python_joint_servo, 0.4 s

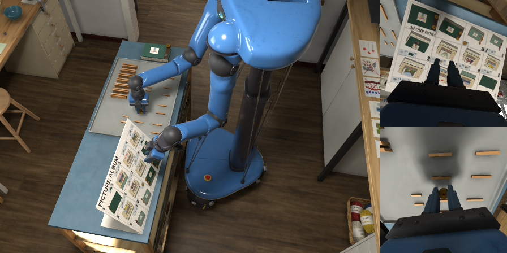R joints -36 20 75 0 -95 -57, 472 66 48, 0 0 -100, -100 -5 0, 22. L joints 49 -6 133 23 -106 -39, 371 423 209, 50 0 -87, 0 100 0, 22. Torso joints 802. Base. Camera 155 1089 1510, 3 -54 -84, -100 -6 1
right.servo_j([-0.623, 0.357, 1.310, 0.000, -1.662, -0.998])
right.gripper.move(0.022)
left.servo_j([0.856, -0.104, 2.325, 0.402, -1.842, -0.676])
left.gripper.move(0.022)
torso.move(0.802)
base.move(0.000, 0.000, 0.000)

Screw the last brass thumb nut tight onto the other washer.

right.servo_j([-0.443, 0.144, 1.662, 0.000, -1.811, -1.382])
right.gripper.move(0.000)
left.servo_j([0.857, -0.102, 2.323, 0.402, -1.841, -0.677])
